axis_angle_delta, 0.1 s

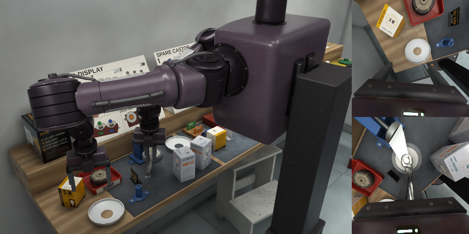R 413 101 112, 0 1 -100, -77 -64 -1, 13. L 403 357 153, 0 0 -100, -50 -87 0, 96. Base. Camera -343 743 810, 62 -63 -47, -72 -69 -1

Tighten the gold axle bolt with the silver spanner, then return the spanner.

right position: -1.0 0.9 0.2; rotation: 0.43 -0.04 0.90 0.3; gripper: 0.0
left position: 0.0 0.0 0.0
base: 0.0 0.0 0.0
